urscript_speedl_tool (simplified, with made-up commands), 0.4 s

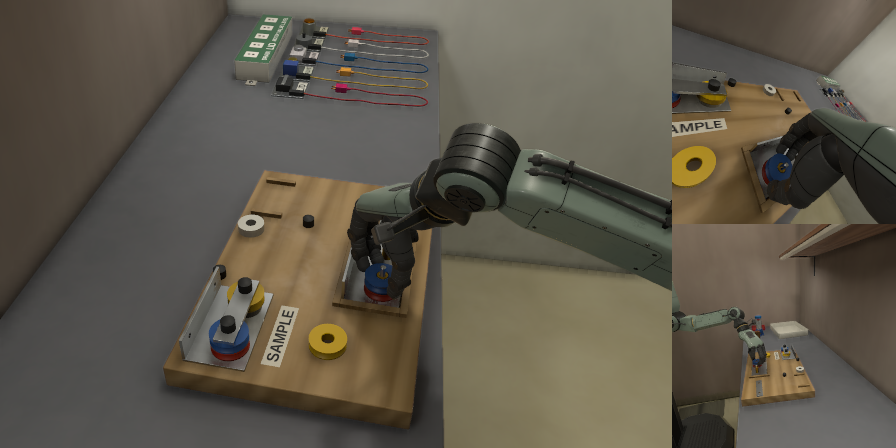R 80 560 607, 1 100 -1, -45 1 89, 43, tips 19 23 149, 31 84 150, 8 86 150, -14 51 67. Base. Camera 633, 2 62 78, 100 -3 0

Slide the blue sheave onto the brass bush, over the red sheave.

speedl(in_tool([0.000, 0.002, -0.022, 0.00, 0.00, 0.00]), a=5)
rq_move(135)
set_thumb([0.000, -0.018, 0.000])
set_index([0.000, 0.020, 0.000])
set_middle([0.000, 0.019, 0.001])
set_ring([0.000, -0.003, 0.009])
set_base([0.000, 0.000, 0.000])
